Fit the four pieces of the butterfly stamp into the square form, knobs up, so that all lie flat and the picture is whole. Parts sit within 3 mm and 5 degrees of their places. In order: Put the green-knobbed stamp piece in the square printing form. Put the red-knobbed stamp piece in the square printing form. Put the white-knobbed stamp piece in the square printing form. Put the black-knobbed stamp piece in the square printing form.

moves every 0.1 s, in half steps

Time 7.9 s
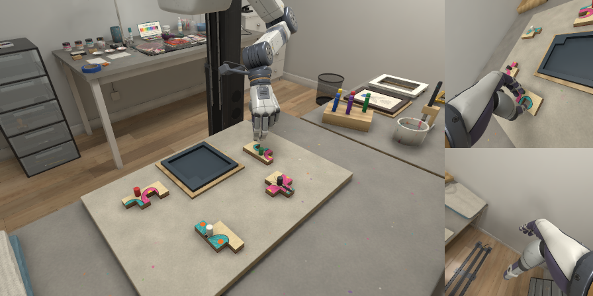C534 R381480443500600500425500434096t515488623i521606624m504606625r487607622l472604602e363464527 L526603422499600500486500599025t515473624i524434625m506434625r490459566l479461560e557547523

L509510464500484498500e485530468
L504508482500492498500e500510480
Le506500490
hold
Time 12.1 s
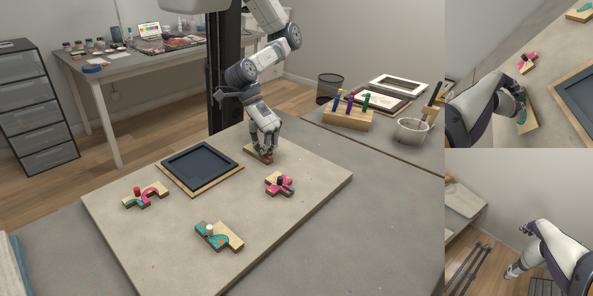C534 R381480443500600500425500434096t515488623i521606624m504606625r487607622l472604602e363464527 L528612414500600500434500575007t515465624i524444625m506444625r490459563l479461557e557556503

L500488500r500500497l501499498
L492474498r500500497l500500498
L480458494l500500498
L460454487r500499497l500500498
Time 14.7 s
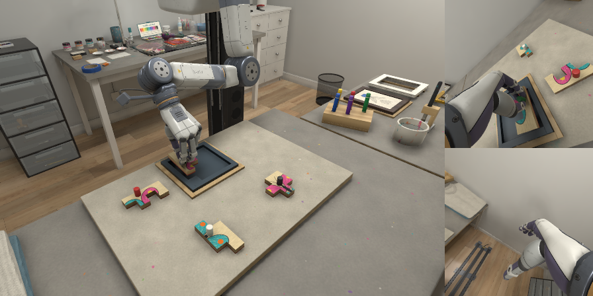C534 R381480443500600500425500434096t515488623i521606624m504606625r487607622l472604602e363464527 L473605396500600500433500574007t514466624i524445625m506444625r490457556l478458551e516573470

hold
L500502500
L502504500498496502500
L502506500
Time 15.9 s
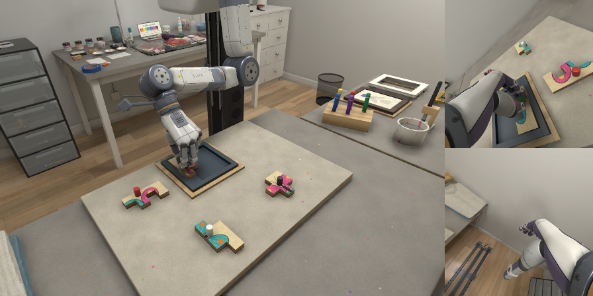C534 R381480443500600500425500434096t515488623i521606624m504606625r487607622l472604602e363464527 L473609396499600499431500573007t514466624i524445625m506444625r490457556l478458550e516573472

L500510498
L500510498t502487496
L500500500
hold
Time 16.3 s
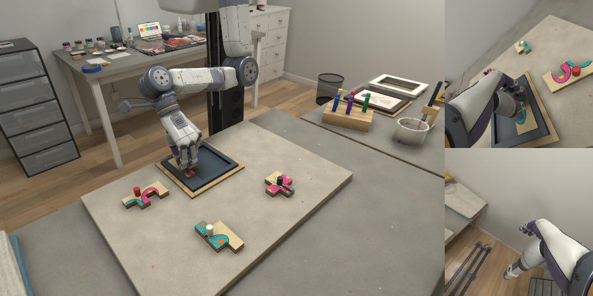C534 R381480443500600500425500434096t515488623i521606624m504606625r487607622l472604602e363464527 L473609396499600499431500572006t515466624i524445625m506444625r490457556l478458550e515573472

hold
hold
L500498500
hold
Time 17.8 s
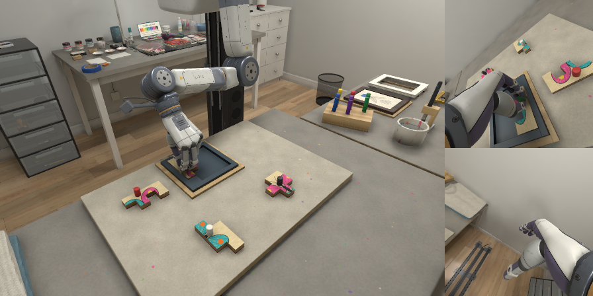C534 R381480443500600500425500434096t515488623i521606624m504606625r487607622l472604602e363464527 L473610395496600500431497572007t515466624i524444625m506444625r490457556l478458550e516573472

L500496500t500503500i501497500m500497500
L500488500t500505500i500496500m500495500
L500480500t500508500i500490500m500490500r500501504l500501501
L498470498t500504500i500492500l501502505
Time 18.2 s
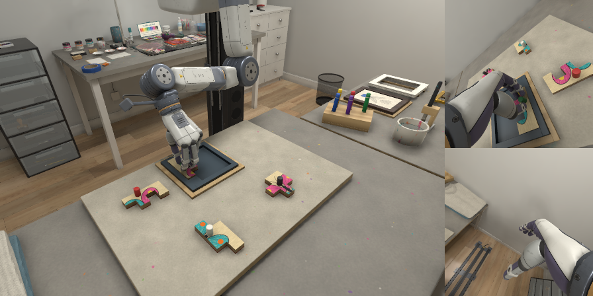C534 R381480443500600500425500434096t515488623i521606624m504606625r487607622l472604602e363464527 L473608395496600500431497572019t515472624i524439625m506438625r490458557l478458551e516573472

L494466494500498498500m500495500r500503504l500502504
L480474484500494498500r500501505l501502505
L465486471500490498500m501500500r500501505l501501504
L443496453500486498500r500500504l501500504
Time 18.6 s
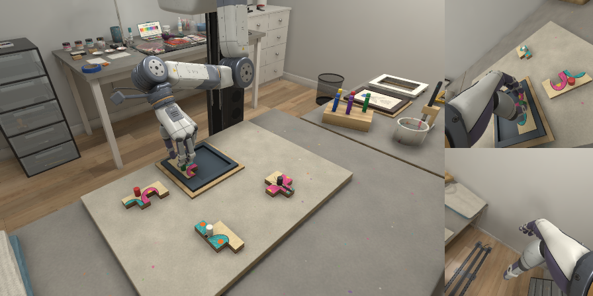C534 R382480443500600500425500434096t515488623i521606624m504606625r487607622l472604602e363464527 L469603392497600500428498570025t515473624i524434625m506433625r490460564l479461557e510573468

L427500438500484496500l500500502e411480434
L417500430500484498500r500500501l500500501e405470428
L421500430500484498500
L435504445500486498500
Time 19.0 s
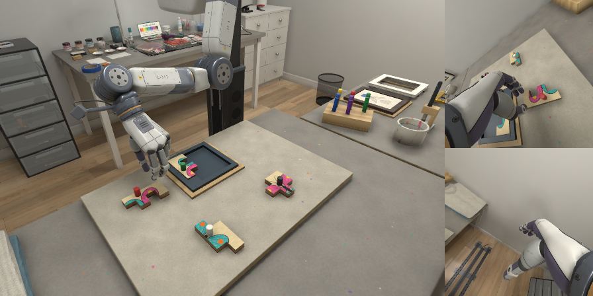C534 R381480443500600500425500434096t515488623i521606624m504606625r487607622l472604602e363464527 L454603379499600500421499561025t515473624i524434625m507433625r490460566l478461559e491567454

L453506461500488498500
L472510479498492500500
L488508490
L498506496500498500500
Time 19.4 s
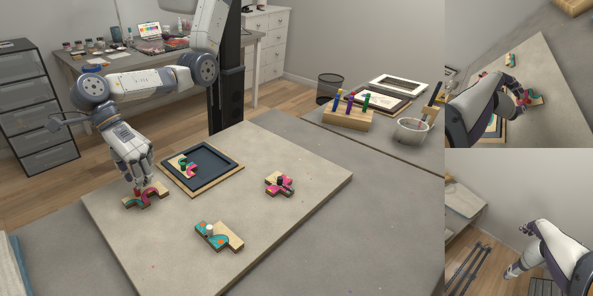C534 R381480443500600500425500434096t515488623i521606624m504606625r487607622l472604602e363464527 L447605374500600500417500556025t515473624i524434625m507433625r490460566l478461559e482563449

hold
hold
hold
hold
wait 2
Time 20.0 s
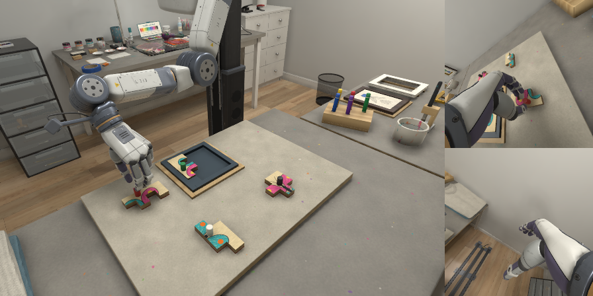C534 R381480443500600500425500434096t515488623i521606624m504606625r487607622l472604602e363464527 L447605373500600500417500555025t515473624i524434625m507433625r490460566l478461559e482562449

L500510500
L500518500t500495500i500504500m500505500
L500526500
L500528500i500504500m500506500
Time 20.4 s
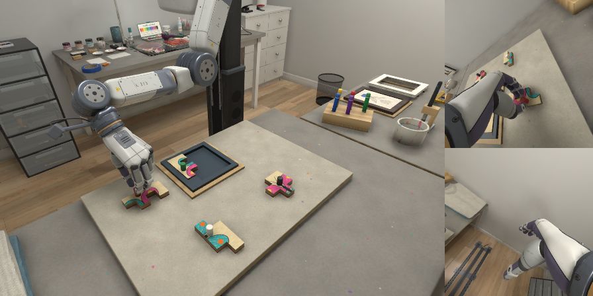C534 R381480443500600500425500434096t515488623i521606624m504606625r487607622l472604602e363464527 L447608373500600500417500555018t515470624i524436625m507437625r490460566l478461559e482563449

L500524500t500496500i500504500m500506500
L500516502t500496500i500504500m500506500
Lt500496500i499504500m500506499
L500502500t500501500i499504500m500501499
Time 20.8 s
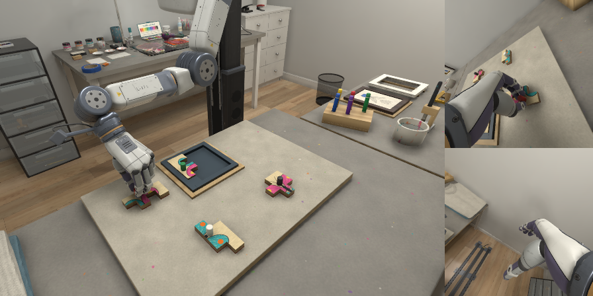C534 R381480443500600500425500434096t515488623i521606624m504606625r487607622l472604602e363464527 L447611374500600500417500555009t515466625i524441625m507443626r490460566l478461559e482563450

Lt500499499i499500500m500501499
Lt501493498i500501499m499503499r500500499
Lt501489497i500502499m499505499r500500497l501500497
Li500503499
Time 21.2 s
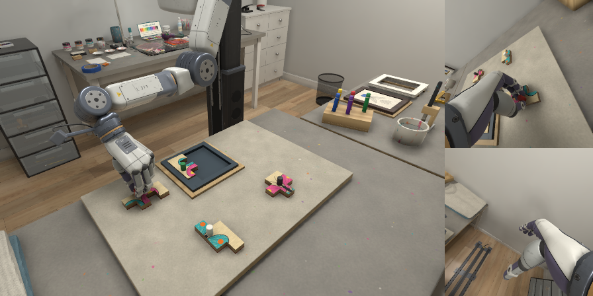C534 R381480443500600500425500434096t515488623i521606624m504606625r487607622l472604602e363464527 L447612373500600500417500556007t515464624i524441625m506444625r490460564l479461557e482563450

Lt501492498i499504499r500500497
L500496500i499505498r500500497l501499498
L500488500t500493498l501499498
L500472500498502500500r500500497l500499498
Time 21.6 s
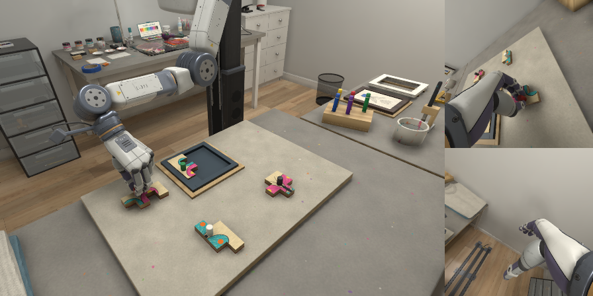C534 R381480443500600500425500434096t515488623i521606624m504606625r487607622l472604602e363464527 L447610373500600500417500556006t515464624i524441625m506445625r490460561l479460555e482563450

L502454500
L506446506500510500500r500499497l500500498
L514446512500520500500
L524460521500530500500t500492498i499505499r500499498l500499498
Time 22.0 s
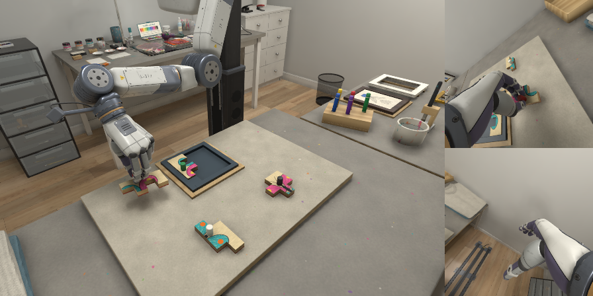C534 R381480443500600500425500434096t515488623i521606624m504606625r487607622l472604602e363464527 L449599375500600499423501564006t515464624i524441625m506445625r490459558l479460552e485564451

L533478529500536500500t500490497i498506498m500504498
L539492535502540500500t501489496i498507498m500505497r500499499e585526526
L543498539500542500500l500499499
L545500539500542500500i499508498r499499499
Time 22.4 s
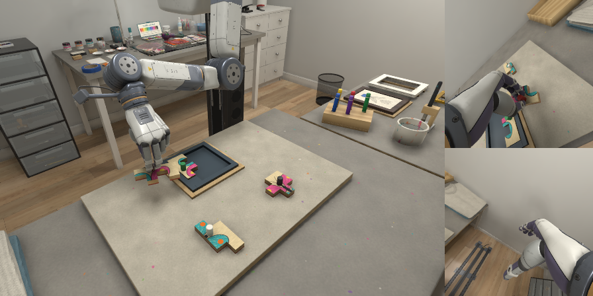C534 R381480443500600500425500434096t515488623i521606624m504606625r487607622l472604602e363464527 L457598382500600499444500583006t515464624i524441625m506445625r490458556l478458551e501569456

L545500541500542500500t500491498i499507498m500504499r499499499
L545500539500542500500t500493498i499506498m500503499r500499499
L545500539500540500500
L545500539500540500500r500499500
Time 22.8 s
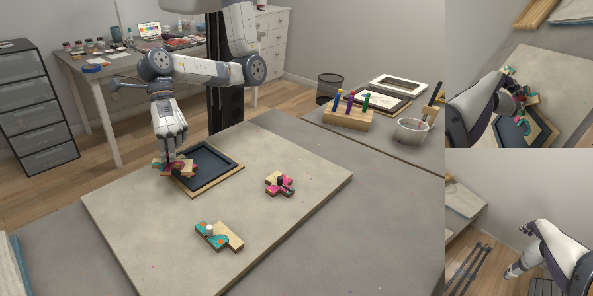C534 R381480443500600500425500434096t515488623i521606624m504606625r487607622l472604602e363464527 L466598390500600499470501595006t514464624i524441625m506445625r490457556l478458551e521570463

L547500539502540500500
L547502539502540500500e601470526
L547502539500540500500
L545500539500542500500
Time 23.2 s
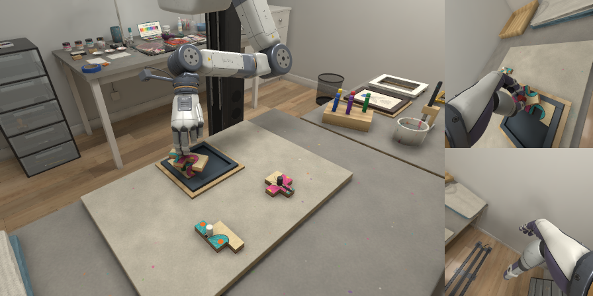C534 R381480443500600500425500434096t515488623i521606624m504606625r487607622l472604602e363464527 L476598398500600500499500600006t514464624i524441625m506445625r490457556l478458551e541565469

L545500539500542500500
L545502539500540500500
L545506541500540500500
L543510539500540500500
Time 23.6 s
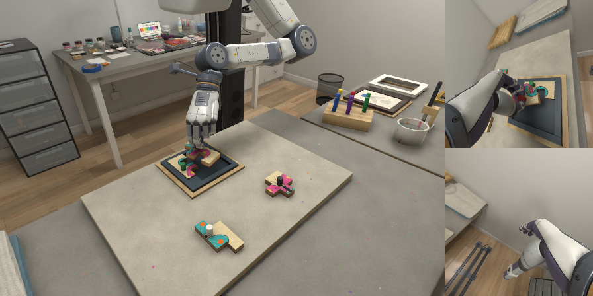C534 R381480443500600500425500434096t515488623i521606624m504606625r487607622l472604602e363464527 L485599406500600500527500596006t514464624i524441625m506445625r490457556l478458551e560554475

L541518537500540500500
L537524531500540500500
L530528523500536500500e552434491
L520524514500526500500
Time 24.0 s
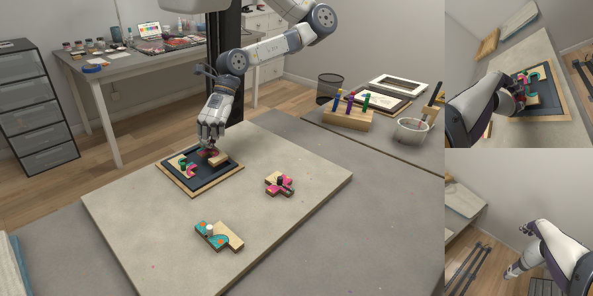C534 R381480443500600500425500434096t515488623i521606624m504606625r487607622l472604602e363464527 L492603412500600499552501585006t514464624i524441625m506445625r490457556l478458551e573540476

L510516508500514500500
L502508504502506500500
hold
hold
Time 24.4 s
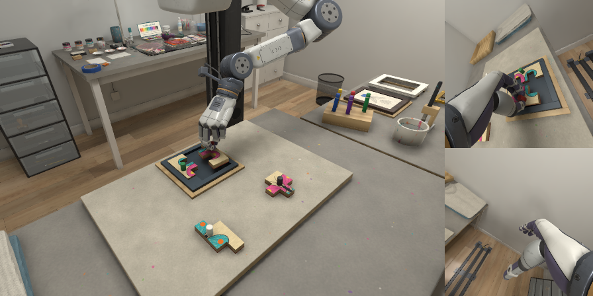C534 R381480443500600500425500434096t515488623i521606624m504606625r487607622l472604602e363464527 L492605413500600500556500583006t514464624i524441625m506445625r490457556l478458551e576536474

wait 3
L500500500
hold
hold
L500500500496496500500
L502502500488486500500
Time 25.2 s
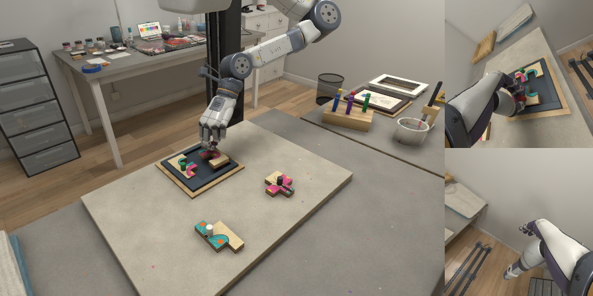C534 R381480443500600500425500434096t515488623i521606624m504606625r487607622l472604602e363464527 L493605413500600498554501584006t514464624i524441625m506445625r490457556l478458551e575537475

L500504502488484500500
L500504502492490500500
L500506500
L500512498
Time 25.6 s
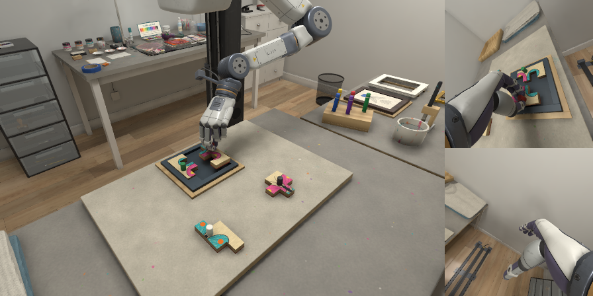C534 R381480443500600500425500434096t515488623i521606624m504606625r487607622l472604602e363464527 L493606413501600493549506587006t514464624i524441625m506445625r490457556l478458551e572542483

L500512500
L502512500
L502510502
L504510502
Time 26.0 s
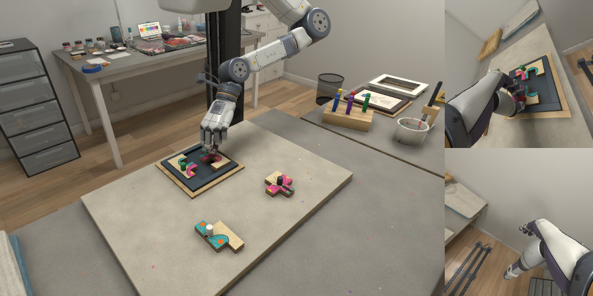C534 R381480443500600500425500434096t515488623i521606624m504606625r487607622l472604602e363464527 L493609413501600493549506587006t514464624i524441625m506445625r490457556l478458551e571543483

L504510502
L504510500i498507498m500502499
L500508500
L500504500
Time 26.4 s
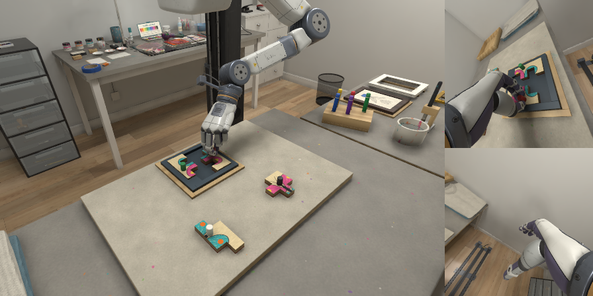C534 R381480443500600500425500434096t515488623i521606624m504606625r487607622l472604602e363464527 L493610413500600493549506587006t514464624i523442625m506445625r490457556l478458551e571544484

hold
Lt502491497i499507497m500503498
Lt502489497i499508497m500504498
Lt501492498i499506498m500503499
Lt500497500i499502500m500501500
L500500500t500501500i499499500m500499500
Lt500503500i499497500m500497500
L500496500t500505500i500495500m500495500
L500490500t501509500i500492500m500488500r500502503l500502504
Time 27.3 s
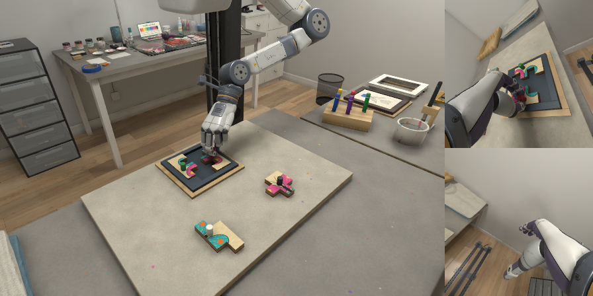C534 R381480443500600500425500434096t515488623i521606624m504606625r487607622l472604602e363464527 L493610413501600493549505587013t514467624i523438626m506442625r490457556l478458551e571544484

L500480500t501506500i500495500r500503504l500501503
L500472498m500494500r500502507l501502505
L500466494502500500500m500499500l500500503
L500474478r500501503l500500503
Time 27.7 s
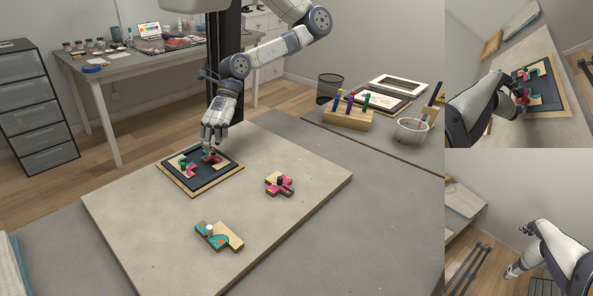C534 R381480443500600500425500434096t515488623i521606624m504606625r487607622l472604602e363464527 L493606413501600493549505587026t515473624i523433626m506432625r490460562l478460555e573541482

L499486460502502500500r500500502l500500502
L499496436r500500502
L500498420502504500500r500500502l501500501
L500500406502504500500l501500501
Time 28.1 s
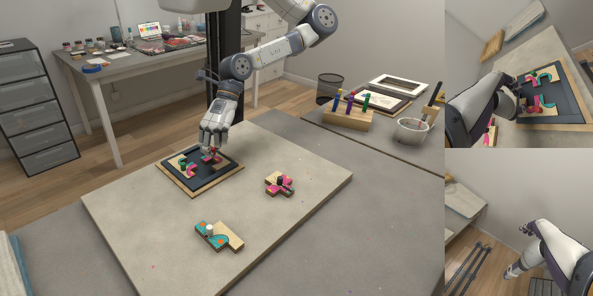C534 R381480443500600500425500434096t515488623i521606624m504606625r487607622l472604602e363464527 L493603403500600495550504587026t515473624i523433626m506433625r490460565l478460558e573539471

L498500400502504500500r500500501e488476404
L498500400502502500500l500501501
L498498398502502500500
L498498398502504500500
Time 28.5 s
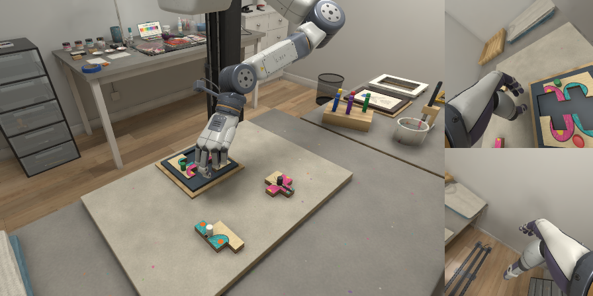C534 R381480443500600500425500434096t515488623i521606624m504606625r487607622l472604602e363464527 L493603381500600497552502585026t515473624i523433626m506433625r490460566l478461559e569535452

L498500400502504500500
L500500398502502500500
L500498398502502500500
L500498402
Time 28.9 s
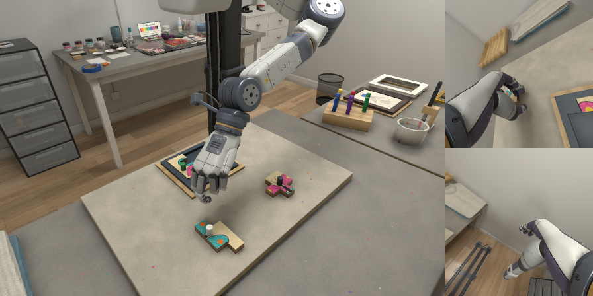C534 R381480443500600500425500434096t515488623i521606624m504606625r487607622l472604602e363464527 L492603360500600499554501584026t515473624i523433626m506433625r490460566l478461559e562529436

L500498410500504502500
L499504430
L499506448500502500500
L499510472
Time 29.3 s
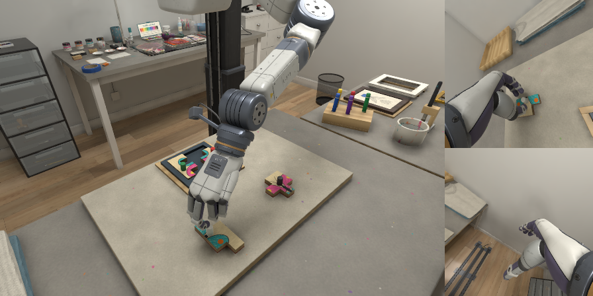C534 R381480443500600500425500434096t515488623i521606624m504606625r487607622l472604602e363464527 L492603346500600499555501583026t515473624i523433626m506433625r490460566l478461559e552531428

L500508486
L500508498
hold
hold
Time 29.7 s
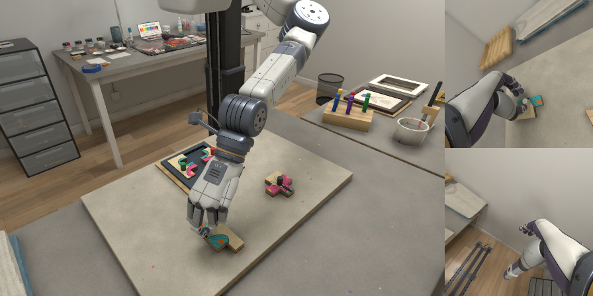C534 R381480443500600500425500434096t515488623i521606624m504606625r487607622l472604602e363464527 L492605343500600500556500583026t515473624i523433626m506433625r490460566l478461559e550532428

hold
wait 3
L502508500
L502518500t500496500i500506500m500505500
L500526500
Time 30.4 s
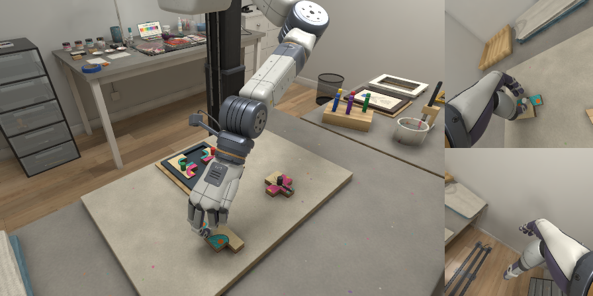C534 R381480443500600500425500434096t515488623i521606624m504606625r487607622l472604602e363464527 L492607343500600500556500583024t515472624i523434626m506434625r490460566l478461559e550533428

L500528500t500496500i500506500m500505500
L500524502t500496500i500506500m500505500
L500516500i500506500m500505500
Lt500496500i500506500m500505500
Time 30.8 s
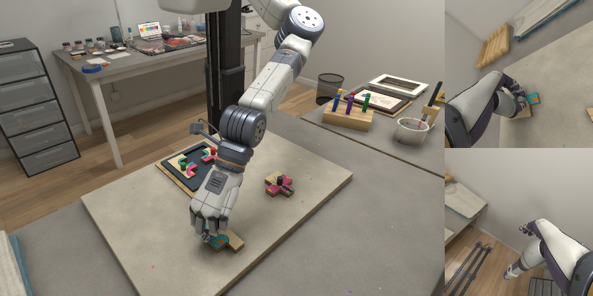C534 R381480443500600500425500434096t515488623i521606624m504606625r487607622l472604602e363464527 L492611343500600499556500583011t515467624i524442626m506441625r490460566l478461559e548535428

L500502500t500498500i500507499m500505500
Lt500499500i500502499m500501500
Lt501493498i499503498m500502498r500500499
Lt501488496i499504498m500504497r500500497l501500497
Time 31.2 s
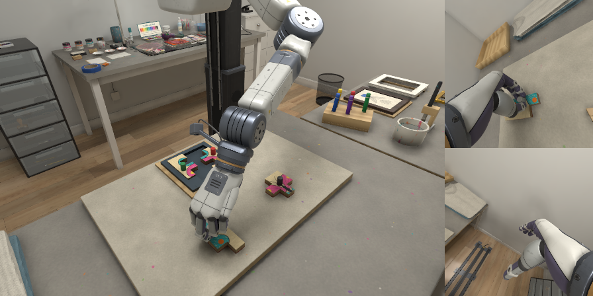C534 R381480443500600500425500434096t515488623i521606624m504606625r487607622l472604602e363464527 L492611343500600499556501583009t515467625i524445625m506443625r490460566l478461559e548536428

Lt502486495i499506498m500505497
Lt501488496r500500497
L500496500i498507498m500506498r500500497l501499498
L500488500r500500497l501499498
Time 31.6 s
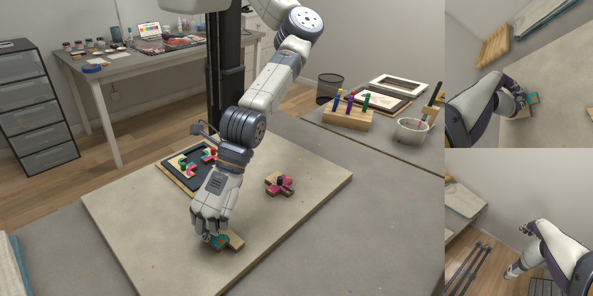C534 R381480443500600500425500434096t515488623i521606624m504606625r487607622l472604602e363464527 L492611343500600499556500583006t515465624i524445626m506443625r490460562l479461556e548536428

L498472506500494500500m500507497r500500497l500500498
L498454514500486500500r500500497l500500498
L495446526502476500500
L491446540502466500500r500499498l500499498
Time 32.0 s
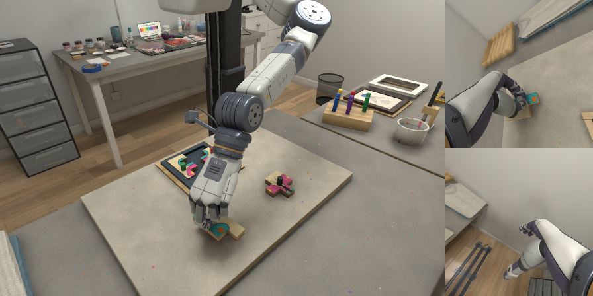C534 R381480443500600500425500434096t515488623i521606624m504606625r487607622l472604602e363464527 L492603346500600500548500588006t515465624i524446626m507443625r490460559l479460553e553532429

L487460552500460500500
L487476562500458500500
L487490566500458500500r500499499l500499499
L485498564500458500500
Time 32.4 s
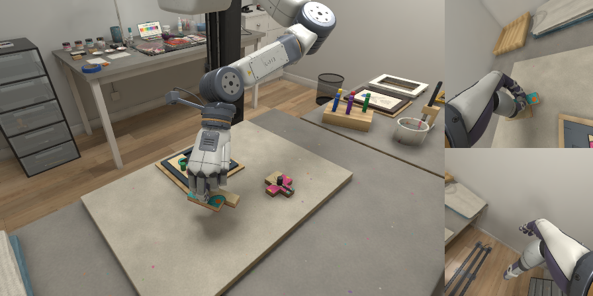C534 R381480443500600500425500434096t515488623i521606624m504606625r487607622l472604602e363464527 L490598356500600500525500597006t515465624i524446626m507443625r490459558l479459552e557535436

L485500566500458500500
L485500566502458500500t502488497r499499499
L485500566502458500500
L485500566500460500500
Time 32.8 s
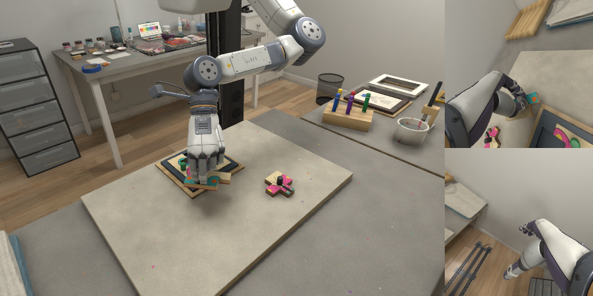C534 R381480443500600500425500434096t515488623i521606624m504606625r487607622l472604602e363464527 L487597369500600500495500600007t515466624i524446626m507443625r490458556l478458551e554545443

L485502566500460500500
L485502566502460500500
L485500566502458500500
L485500566502460500500
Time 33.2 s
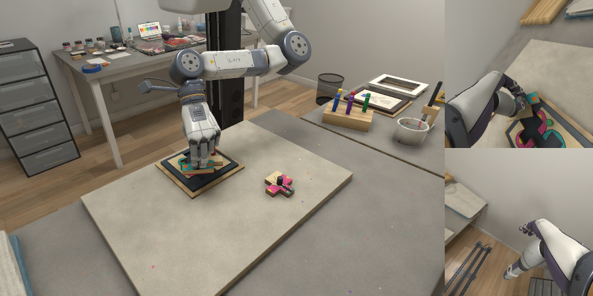C534 R381480443500600500425500434096t515488623i521606624m504606625r487607622l472604602e363464527 L484597385499600500463500593006t515465624i524446626m507443625r490458556l478458551e548554450

L485500566500460500500
L485502566500460498500
L485502566502458498500e453534525
L485500564502458500500e451534529
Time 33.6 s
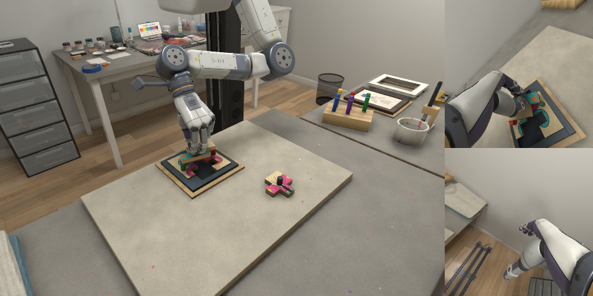C534 R381480443500600500425500434096t515488623i521606624m504606625r487607622l472604602e363464527 L481598398500600499438500578006t515465624i524446626m507443625r490458556l478458551e539562456

L485500552500462500500e429550565
L489504540500468500500e398562606
L493508534502472500500e398550604
L497516524502478498500e435524565
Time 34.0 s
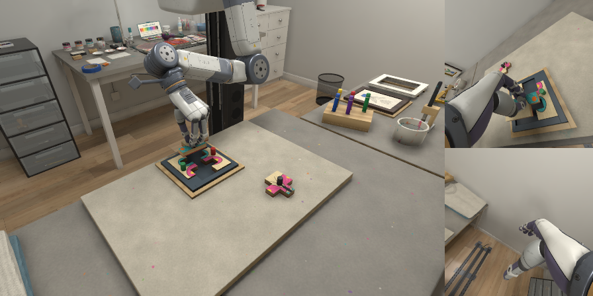C534 R381480443500600500425500434096t515488623i521606624m504606625r487607622l472604602e363464527 L479598407499600500421499561006t515465624i524446626m507443625r490458556l478458551e522572473

L498522514500486498500
L500526504
L500528500500498500500
L500522500
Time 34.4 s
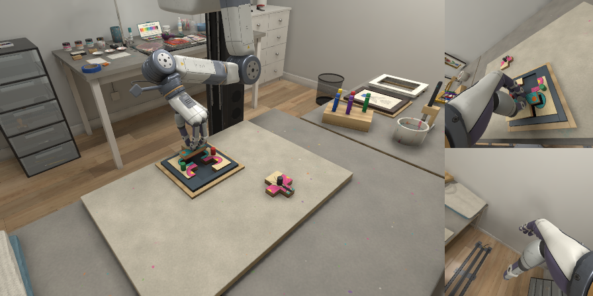C534 R381480443500600500425500434096t515488623i521606624m504606625r487607622l472604602e363464527 L479602409500600500417500556006t515465624i524446626m507443625r490458556l478458551e518573478

L500514500
hold
hold
L500500500
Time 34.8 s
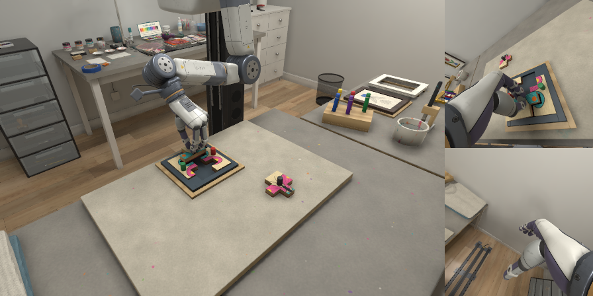C534 R381480443500600500425500434096t515488623i521606624m504606625r487607622l472604602e363464527 L478605409500600500417500556006t515465624i524446626m507443625r490458556l478458551e518573478

hold
hold
hold
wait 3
L500500500500502500500
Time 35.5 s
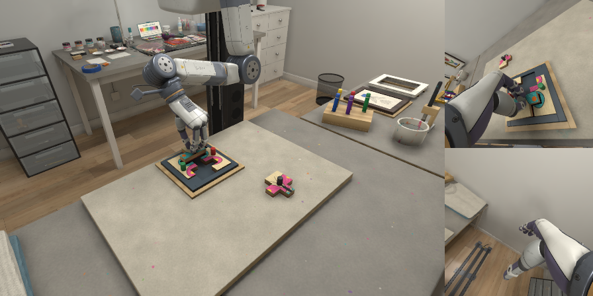C534 R381480443500600500425500434096t515488623i521606624m504606625r487607622l472604602e363464527 L478605409500600500417500556006t515465624i524446626m507443625r490458556l478458551e518573478

L498500498502508498500
L498500498502510496500
L500504498
L500506498500502500500
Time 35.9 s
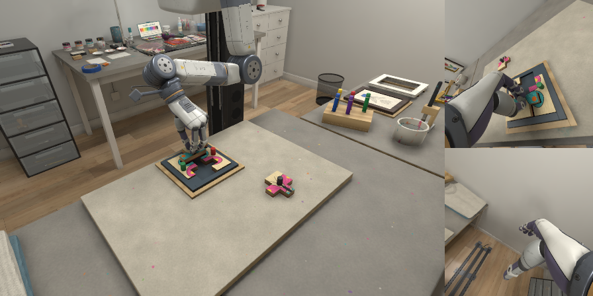C534 R381480443500600500425500434096t515488623i521606624m504606625r487607622l472604602e363464527 L478605409501600501420501560006t515465624i524446626m507443625r490458556l478458551e519573478

L500510500
L500510500
L502512500
L500510500
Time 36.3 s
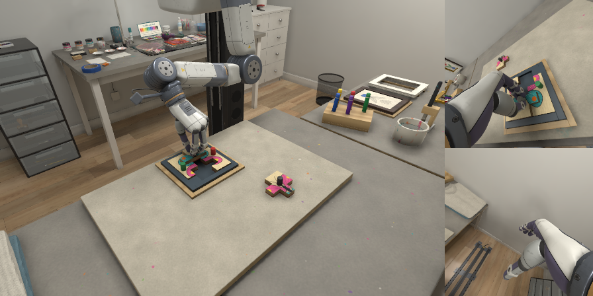C534 R381480443500600500425500434096t515488623i521606624m504606625r487607622l472604602e363464527 L478608409501600501420500560006t515465624i524446626m507443625r490458556l478458551e519573478

L500510502
L500510502
L500510500
L500508500
